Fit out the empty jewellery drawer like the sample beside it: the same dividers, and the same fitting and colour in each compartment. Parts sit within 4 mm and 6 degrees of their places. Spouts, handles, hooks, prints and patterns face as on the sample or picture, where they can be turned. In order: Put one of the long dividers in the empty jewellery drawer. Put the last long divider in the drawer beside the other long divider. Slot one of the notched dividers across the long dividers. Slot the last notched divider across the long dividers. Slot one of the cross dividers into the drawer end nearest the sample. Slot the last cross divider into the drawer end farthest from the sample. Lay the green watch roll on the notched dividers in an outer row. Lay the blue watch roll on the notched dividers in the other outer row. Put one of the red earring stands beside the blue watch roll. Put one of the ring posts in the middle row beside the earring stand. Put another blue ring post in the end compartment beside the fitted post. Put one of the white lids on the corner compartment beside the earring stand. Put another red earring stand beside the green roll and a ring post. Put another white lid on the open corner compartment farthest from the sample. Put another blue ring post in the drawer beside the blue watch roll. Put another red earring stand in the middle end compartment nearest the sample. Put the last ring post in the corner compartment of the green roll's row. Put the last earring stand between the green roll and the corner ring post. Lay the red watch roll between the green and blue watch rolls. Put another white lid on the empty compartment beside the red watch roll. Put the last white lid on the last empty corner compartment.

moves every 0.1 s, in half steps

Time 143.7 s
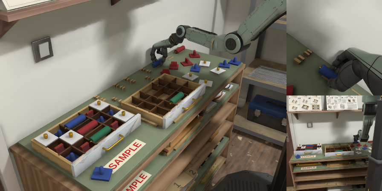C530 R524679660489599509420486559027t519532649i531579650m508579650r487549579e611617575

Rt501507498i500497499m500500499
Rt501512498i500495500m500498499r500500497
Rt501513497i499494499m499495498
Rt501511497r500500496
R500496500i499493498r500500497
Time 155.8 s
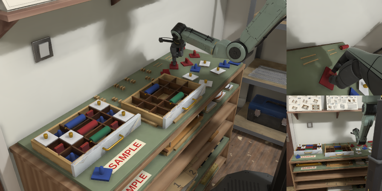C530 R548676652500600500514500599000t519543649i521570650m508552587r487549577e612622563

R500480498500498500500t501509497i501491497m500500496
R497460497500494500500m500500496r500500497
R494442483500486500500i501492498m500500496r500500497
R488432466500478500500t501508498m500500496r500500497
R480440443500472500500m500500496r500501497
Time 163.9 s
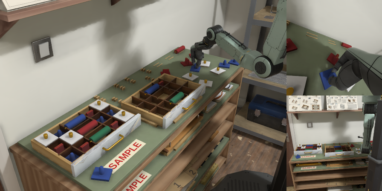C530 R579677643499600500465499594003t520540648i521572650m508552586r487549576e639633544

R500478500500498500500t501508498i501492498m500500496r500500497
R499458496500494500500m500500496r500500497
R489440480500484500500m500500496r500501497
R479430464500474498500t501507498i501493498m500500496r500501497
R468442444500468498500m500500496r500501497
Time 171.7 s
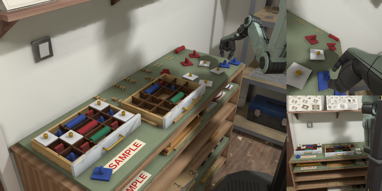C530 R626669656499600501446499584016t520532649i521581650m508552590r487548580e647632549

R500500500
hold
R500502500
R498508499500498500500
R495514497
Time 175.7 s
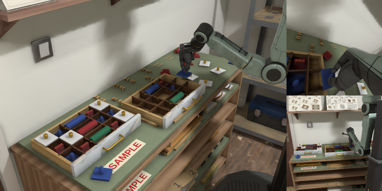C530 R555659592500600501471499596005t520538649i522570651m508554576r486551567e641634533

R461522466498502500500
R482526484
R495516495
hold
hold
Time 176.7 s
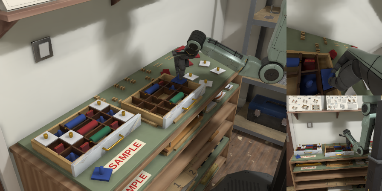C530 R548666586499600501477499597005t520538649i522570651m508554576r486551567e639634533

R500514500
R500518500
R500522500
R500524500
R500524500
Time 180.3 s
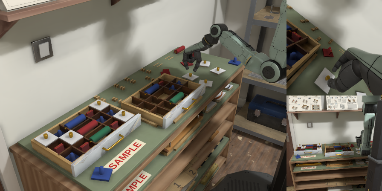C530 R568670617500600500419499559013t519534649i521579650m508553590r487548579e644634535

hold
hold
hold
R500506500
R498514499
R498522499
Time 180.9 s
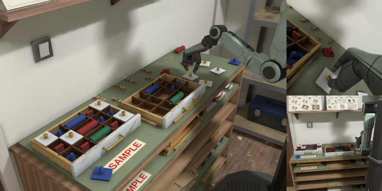C530 R567672616500600501420499559013t519534649i521579650m508553590r487548579e644634535

R500526500t500502500i500499500
R500528500t500505500i500495500
R500524500t500505500
R501514498t500505500i500495500
Rt500505500i501495500
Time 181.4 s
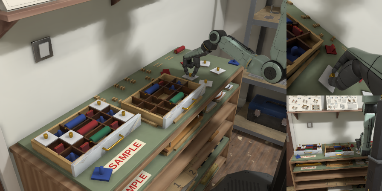C530 R567678616500600500420499559005t519539649i521574650m508553590r487548579e645634534

R500500500t500505500i501495500
Rt500502500i500497500
Rt500503499i500497499m500500499
Rt501507497i501493497m500500496r500501497
Rt501510496i502490496r500500496
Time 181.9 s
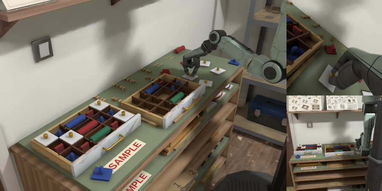C530 R567678616500600501420499559002t520541648i521571650m508553587r487549578e645634534

Rt501510497m500500496
R500496500i501492498m500500496r500500497
R500480500t501509498m500500496r500500497
R495458497t501508498m500500496r500500497
R481438490500496500500i501492498m500500496r500501497
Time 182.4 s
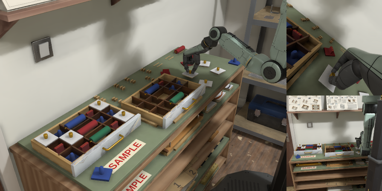C530 R567672616500600501419499559002t520542648i521571650m508553581r487548573e645634534

R464428480500494500500m500500496r500501497
R441438467500494500500t501507498i501493498m500500497r500501497
R423460455498492499500m500501497r500501497
R412480449498492500500
R409494448500492500500m500501498r500502498
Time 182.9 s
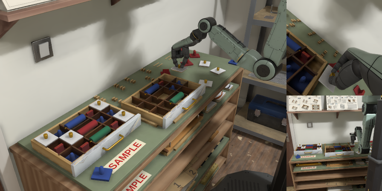C530 R547660605500600501416500554002t520542648i521571650m508554576r487550568e638633540

R416502450500492500500
R426508456499494502500
R450520471499496502500
R476526487
R493520496
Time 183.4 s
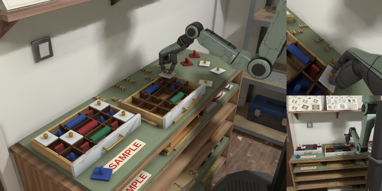C530 R533664596500600500413500550002t520542648i521571650m508554576r487552567e631632541

hold
hold
hold
R504504499500500502500
R506506501500502502500
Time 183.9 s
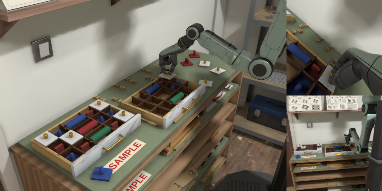C530 R534665596499600500414499550002t520542648i521571650m508554576r487552567e632632541

R504506501
R500506500
R500510500
R500510500
R500510500
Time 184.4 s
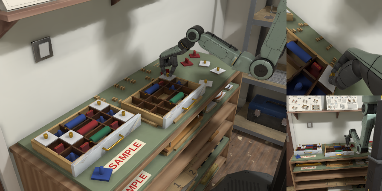C530 R534668596499600500414499551002t520542648i521571650m508554576r487552567e633633540

R500508500t501505499i501495499
Rt500502500i500498500
Rt500499500i500501500
hold
R500500500
Rt500499500i500501500
Rt500498500i499503500
R500496500t500499500i499501500
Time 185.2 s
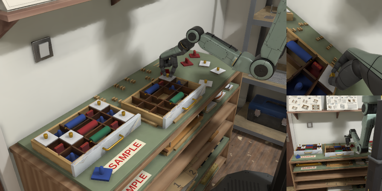C530 R534668596499600500414499551006t519539649i521574650m508554576r487552567e633633540

R502480501500498500500t500496500i499503500m500500502r500499502
R504466507500496500500m500499506r500498506
R516466533500490500500m500496507r500499506
R531474562500482500500m500499505r500499507
R542486580500476500500r500499506
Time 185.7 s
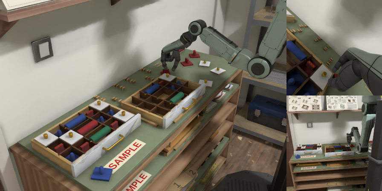C530 R537661603499600501410499544010t519535649i520577650m509551582r487550574e631632544

R548496587500470500500m500500503r500498505
R548498589500468500500m500500503r500499503
R546498588501466498500
R545500586501466498500m499500503r500500501
R545500584500466498500m499500503
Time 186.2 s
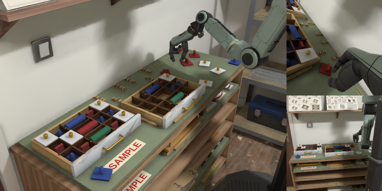C530 R550661628499600500401499514010t519535649i520577650m508552586r487548579e628628560

R545500584500466498500
R543500586502468500500m500501502
R546500588502468500500
R547500585500468498500
R542508580500474498500m500500501
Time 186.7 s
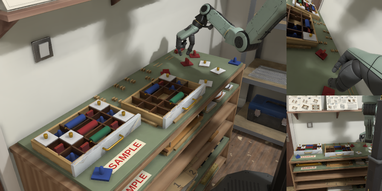C530 R563661652499600500402499482011t519535649i520577650m508553589r487548580e625616584

R535520570502478500500
R526530547502484500500
R514534525501490498500
R506524509501494498500
R500508502502498500500
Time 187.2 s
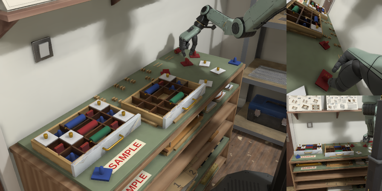C530 R569668663500600500405500468010t519535649i520577650m508552590r487548580e624606597

hold
R500500498
hold
R499502496
R499506496500502500500
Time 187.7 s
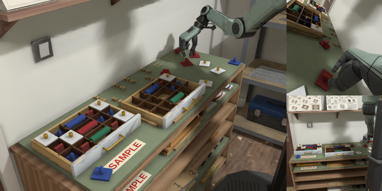C530 R569668663500600500405500468010t519535649i520577650m508552590r487548580e624607596

R499510494
R499510494500502500500
R499516496
R500524498t500501500i500497500
R500526500t500505500i501494500
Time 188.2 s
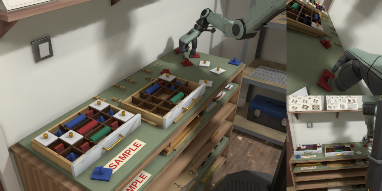C530 R569673662500600500405500470010t519535649i521576651m508552590r487548580e625608595

R500522502i501493500
R500514500t500505500i501493500
Rt500504500i501494500
Rt500502500i501493500
Rt500503499i500496498
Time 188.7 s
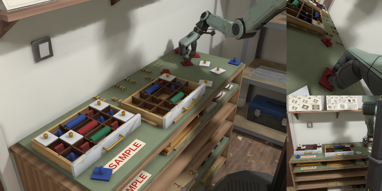C530 R569676662500600500405500470001t519540649i522568652m508552590r487548580e624608596

Rt501507498i501492497m500500497r500500498
Rt502512496i502490495m500499496r500500496
Rt501510497
R500482500500502500500i502490497m500500496r500500496
R500462498500504500500m500500496r500500497
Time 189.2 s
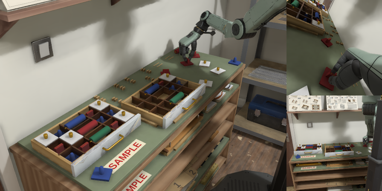C530 R569674662500600500405500470000t519541648i522568650m508552585r487548575e625608595

R498450484500508500500i501490497m500500496r500500497
R497444470500512500500i501491497m500500496r500501497
R494444458500514500500t502508498m500500496r500501497
R491458445498516500500m500500496r500501497
R490472431498518500500m500501497r500501497
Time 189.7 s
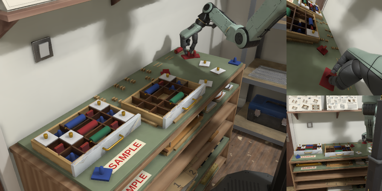C530 R567660653500600501402500481000t519541648i522567651m508552579r487549570e627617584

R487482419498520500500m500501498
R484490407498524500500
R482498399498528500500m500501499r500502499
R483500395500530500500
R485502393500532500500
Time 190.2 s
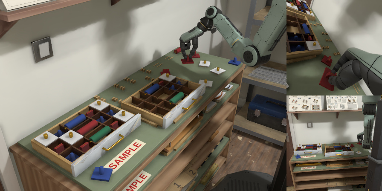C530 R563658628500600501400499506000t519541648i522567651m508554576r487552568e632629559

R483502393499532502500
R483502393499532502500
R483500395498532500500
R483500395498530500500
R484502401500528500500
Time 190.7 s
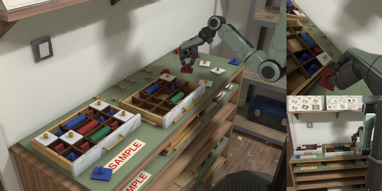C530 R559658598499600501407499536000t519541648i522567651m508554576r487552568e644634534

R486502407500526502500
R486500415499524502500
R487500419498520500500
R487502419498518500500
R487508419498518500500
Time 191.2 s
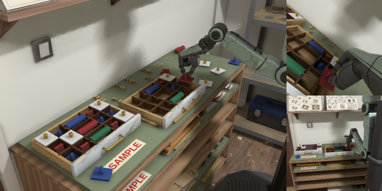C530 R555658574499600502417498556000t519541648i522567651m508554576r487552568e656634527

R487514427498516500500
R491522453498510500500
R497526478498506500500
R499518494
hold
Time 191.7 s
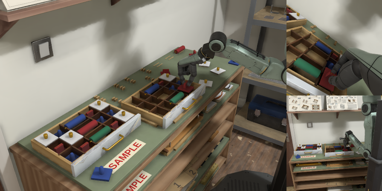C530 R553663562499600501423498564000t519541648i522567651m508554576r487552568e660633528

hold
hold
R500502498500502502500t503508498i501492497
R499504496500504502500
R501506498500504500500
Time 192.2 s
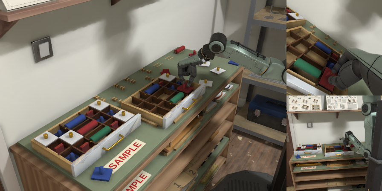C530 R553664562498600501424498565000t520541649i522567650m508554576r487552568e660633528

R500506500
R500510500
R500512500
R500518500
R502524500
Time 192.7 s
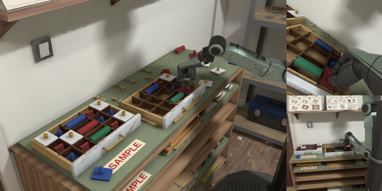C530 R553668562498600501424498565000t520542648i522568650m508554576r487552568e661633528

R500526500
R500524500
R500522500
R500518500
R500512500
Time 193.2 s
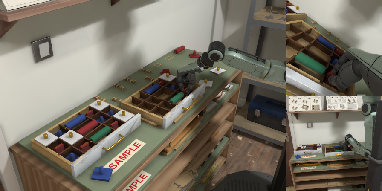C530 R553673562498600501424498565000t520541649i522568650m508554576r487552568e662633528

Rt501506498i501493498
Rt500502500i500498500
Rt500499500i500501500
hold
Rt500499500i500501500
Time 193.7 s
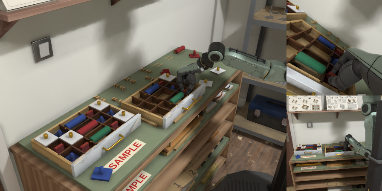C530 R553674562498600501424498565003t520540649i522569651m508554576r487552568e663633528

Ri500501500
Rt501497500i500503500
hold
Rt500498500i499504500m500500502r500499502
R500496500t499501500i499502500m500498505r500498506
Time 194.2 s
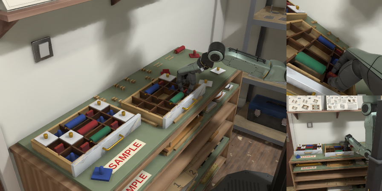C530 R553674562498600501424498565007t520537649i521573651m508554577r487551569e663633528

R500480500500498500500t499497500i499505500m500497506r500499506
R502460501500494500500t499496500i499505500m500500506r500499507
R514442515500484500500m500500504r500499506
R527434528500474498500r500498505
R538448538500472498500m500500503
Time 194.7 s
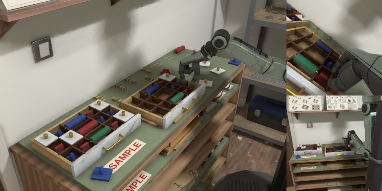C530 R557660566498600501416498554013t519533649i520578651m508552585r487549579e662633526

R541466544500472500500m500501504
R544480545500472500500m500500503
R542490546501472498500m500500503
R542496546501472498500
R542498546500470498500
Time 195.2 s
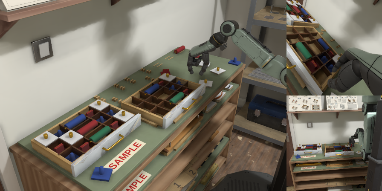C530 R569657579498600501404498529013t519533649i520578651m508552589r487548579e659633521

R544500547500470498500
R548506552501468498500
R550516554501466498500
R550530554500466498500
R547546550500468498500
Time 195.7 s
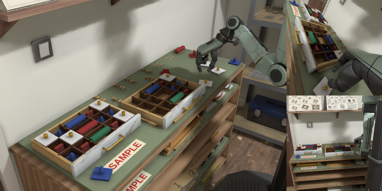C530 R582661593498600500400498497013t519533649i520578651m508552589r487548579e650634526

R533552535501474498500
R516548517501482498500
R505532505501490498500
R500512500501496498500
hold
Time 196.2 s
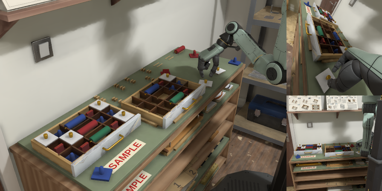C530 R586670597500600500401500485013t519533649i520578651m508552589r487548579e648634529

R500500500
hold
R498504500
R496512499
R496520499
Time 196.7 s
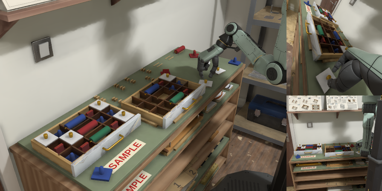C530 R585672597500600501401500485013t519533649i520578651m508552589r487548579e648634529

R498526500t500501500i500497500
R500526500t500505500i501494500
R500524500t500506500i501493500
R501516498t500505500i501493500
Rt500505500i501493500
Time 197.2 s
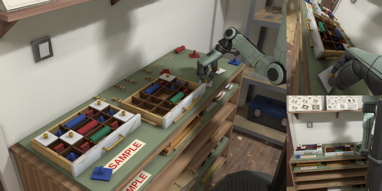C530 R585678596500600501401500485004t519539649i521571651m508552589r487548579e648634528

R500502500t500505500i500497500
Rt501504499i501495498
Rt501507497i501491496m500500497r500501498
Rt501510496i502488495m500499496r500500496
Ri502489497
